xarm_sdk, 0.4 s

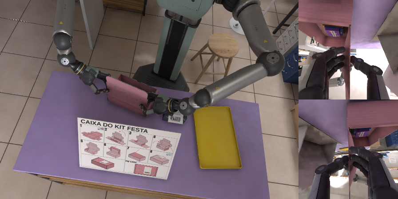R 603 -140 974, -5 82 -57, -100 -6 -1, 3, tips 0 -7 138, 23 12 143, 0 14 144, -23 18 145. L 593 44 971, 5 -81 -58, 100 6 0, 8, tips 0 11 140, 23 -16 144, 0 -15 144, -23 -17 145. Base. Camera 1018 170 1899, -44 -10 -89, -42 90 10
right.set_servo_cartesian([602.8, -139.9, 974.1, -179.0, 54.9, -85.5])
right.set_gripper_position(22)
right.move_thumb(0.0, -6.7, 137.8)
right.move_index(23.0, 11.6, 142.9)
right.move_middle(0.0, 14.2, 143.8)
right.move_ring(-23.0, 17.9, 144.7)
left.set_servo_cartesian([593.3, 44.2, 971.3, 179.9, 54.3, 93.4])
left.set_gripper_position(57)
left.move_thumb(0.0, 11.3, 140.0)
left.move_index(23.0, -15.8, 144.0)
left.move_middle(0.0, -14.8, 143.8)
left.move_ring(-23.0, -16.7, 144.5)
base.move(0.0, 0.0, 0.0)

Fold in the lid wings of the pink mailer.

right.set_servo_cartesian([604.8, -130.6, 973.8, -179.1, 54.9, -85.7])
right.set_gripper_position(0)
right.move_thumb(0.0, 3.5, 135.9)
right.move_index(23.0, 2.9, 141.0)
right.move_middle(0.0, 1.3, 140.1)
right.move_ring(-23.0, 4.9, 141.7)
left.set_servo_cartesian([594.9, 35.5, 970.6, 179.9, 54.3, 93.5])
left.set_gripper_position(0)
left.move_thumb(0.0, -0.4, 136.6)
left.move_index(23.0, -6.3, 142.5)
left.move_middle(0.0, -5.8, 141.7)
left.move_ring(-23.0, -5.0, 142.0)
base.move(0.1, 0.0, 0.0)
